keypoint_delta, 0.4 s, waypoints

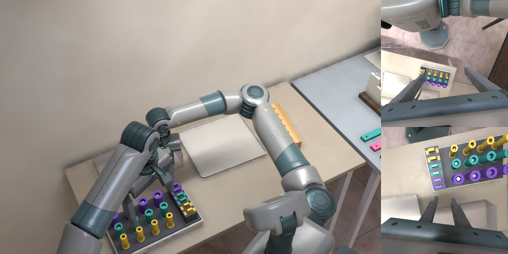R -150 1402 1080, 0 100 -1, -99 0 -15, 42. L -144 1062 704, 0 100 0, -65 0 -76, 128. Base. Camera 1550, -3 74 68, 100 4 0

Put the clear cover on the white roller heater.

R453499548496500471502499530 L500500500 B500500500
